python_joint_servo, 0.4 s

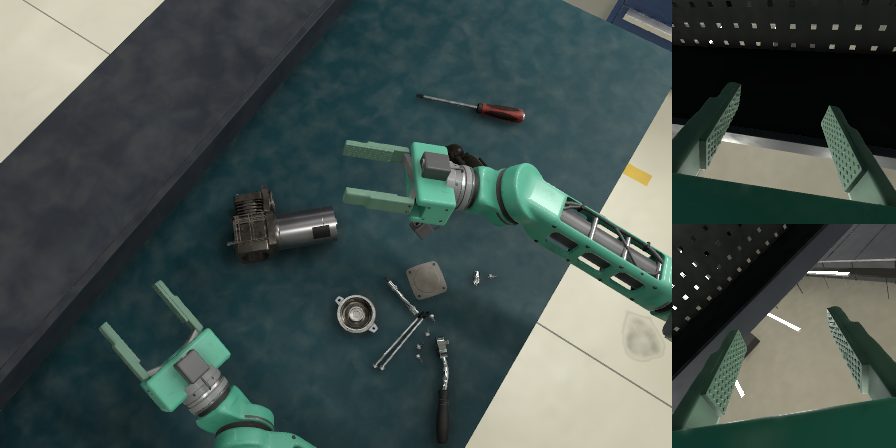R joints -7 -52 83 68 106 -31 -68, 561 -63 362, 81 54 22, -58 76 29, 78. L joints 8 -4 36 63 148 -31 33, 693 257 300, 90 -18 40, 5 95 32, 78. Torso joints 315. Base. Camera 354 202 1033, 24 -27 -93, -79 -61 -3
right.servo_j([-0.116, -0.900, 1.455, 1.195, 1.848, -0.537, -1.180])
right.gripper.move(0.078)
left.servo_j([0.134, -0.078, 0.621, 1.092, 2.575, -0.550, 0.575])
left.gripper.move(0.078)
torso.move(0.315)
base.move(0.000, 0.000, 0.000)

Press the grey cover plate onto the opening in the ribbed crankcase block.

right.servo_j([-0.129, -0.925, 1.439, 1.244, 1.424, -0.931, -0.784])
left.servo_j([0.180, -0.094, 0.621, 1.064, 2.532, -1.013, 1.068])
torso.move(0.312)
